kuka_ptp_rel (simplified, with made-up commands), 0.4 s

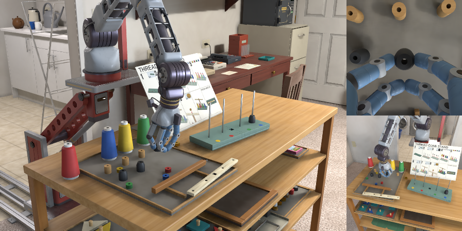R joints 21 56 85 -5 51 -105, 754 -229 70, -21 0 -98, 4 100 -1, 21, tips 19 -18 146, 18 19 147, -18 7 142, -18 -6 142. Torso joints 535. Base. Camera 1521 -1093 564, -61 73 -32, 77 64 0

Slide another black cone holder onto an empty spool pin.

PTP_REL {A1 -5.97, A2 -6.70, A3 2.21, A4 1.76, A5 4.79, A6 4.53}
GRIP(6.5)
